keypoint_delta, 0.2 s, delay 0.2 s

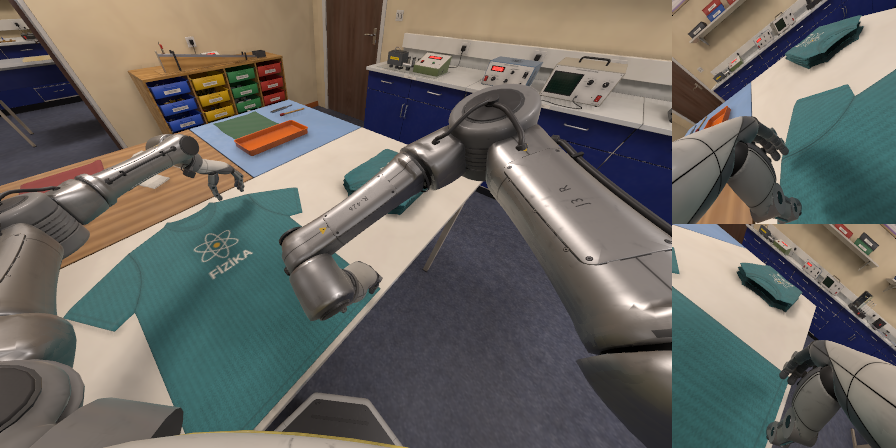R 42 513 254, 1 100 0, 67 0 75, 62, tips 12 12 134, 25 90 135, 6 90 135, -11 91 131. L -388 514 655, 1 100 0, -67 0 -74, 63, tips 12 -12 134, 25 -90 136, 6 -90 135, -11 -90 131. Base. Head 6 46. Camera 1379, 0 72 69, 100 0 0

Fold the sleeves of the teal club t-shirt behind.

R486517497494500497503501501t500500500i500500500m500501500r500499500 L486519505492499499502500503t500501500i500500500m500500500r500500500 B500500500
